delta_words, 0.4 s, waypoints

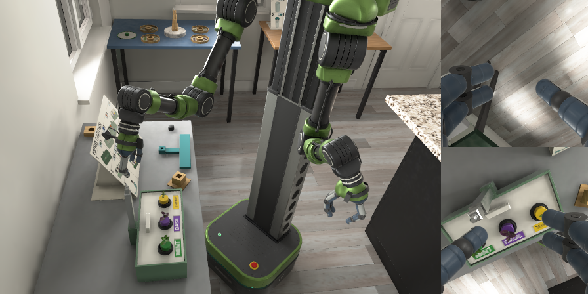R -244 777 815, -5 99 12, 21 -11 97, 50, tips 0 -34 145, 12 33 147, -12 33 147. L 424 815 676, 0 100 1, 81 1 -58, 38, tips 0 29 145, 12 -27 146, -12 -27 146. Base. Camera 1916, 4 64 77, 100 -6 0

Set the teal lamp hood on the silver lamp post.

R right 23 down 75 away 145 tipnear 2 ccw 5 tipright 1 open 1t500501500i500499500m500500500 L up 1 away 1 tipaway 0 close 1t500500500i500500500m500500500 B500500500
